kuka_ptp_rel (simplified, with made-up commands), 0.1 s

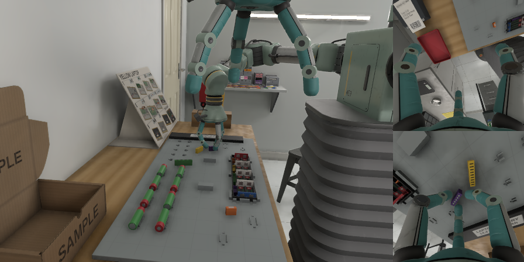R joints 93 42 -111 103 -114 83 -78, 484 -210 29, -2 4 -100, 42 -91 -4, 29, tips 0 -22 147, 20 11 147, -19 11 147. L joints 136 63 -112 94 -121 138 -103, 424 424 334, 0 0 -100, 17 -99 0, 142, tips 0 82 147, 71 -41 147, -71 -41 147. Torso joints 385. Base. Camera 450 828 376, 9 -96 -27, -99 -10 3

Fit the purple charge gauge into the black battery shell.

R: GRIP(26.1)
R: SET_thumb({thumb_x 0.0, thumb_y 2.6, thumb_z 0.0})
R: SET_index({index_x -3.5, index_y -2.1, index_z 0.0})
R: SET_middle({middle_x 2.5, middle_y -1.6, middle_z 0.0})
